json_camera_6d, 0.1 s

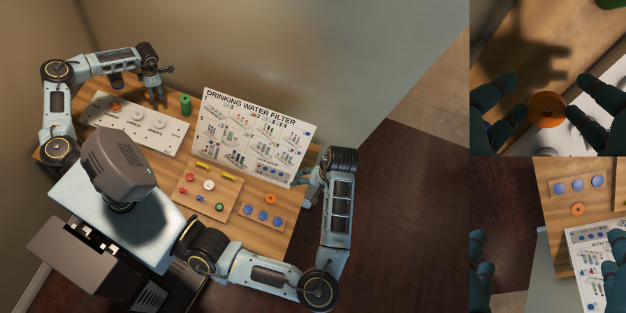R 239 101 1059, -8 42 91, -85 -51 16, 112, tips 19 -66 131, 19 66 131, -19 66 131, -19 -66 131. L -326 -266 1450, -7 41 91, 33 87 -36, 55, tips 19 35 131, 19 -36 131, -19 -29 131, -19 26 130. Base. Camera 1322, 8 -41 -91
{"right": {"position": [0.239, 0.101, 1.059], "rotation": [-0.524, 0.756, -0.392, -0.848, -0.506, 0.158], "gripper": 0.112, "thumb": [0.019, -0.066, 0.131], "index": [0.019, 0.066, 0.131], "middle": [-0.019, 0.066, 0.131], "ring": [-0.019, -0.066, 0.131]}, "left": {"position": [-0.326, -0.266, 1.450], "rotation": [0.942, -0.271, 0.198, 0.327, 0.873, -0.362], "gripper": 0.055, "thumb": [0.019, 0.035, 0.131], "index": [0.019, -0.036, 0.131], "middle": [-0.019, -0.029, 0.131], "ring": [-0.019, 0.026, 0.130]}, "base": [0.000, 0.000, 0.000]}

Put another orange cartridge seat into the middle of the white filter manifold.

{"right": {"position": [0.239, 0.101, 1.058], "rotation": [-0.524, 0.756, -0.392, -0.848, -0.506, 0.159], "gripper": 0.112, "thumb": [0.019, -0.066, 0.131], "index": [0.019, 0.066, 0.131], "middle": [-0.019, 0.066, 0.131], "ring": [-0.019, -0.066, 0.131]}, "left": {"position": [-0.355, -0.232, 1.394], "rotation": [0.972, -0.171, 0.163, 0.223, 0.893, -0.391], "gripper": 0.055, "thumb": [0.019, 0.035, 0.130], "index": [0.019, -0.036, 0.131], "middle": [-0.019, -0.021, 0.130], "ring": [-0.019, 0.020, 0.129]}, "base": [0.000, 0.000, 0.000]}
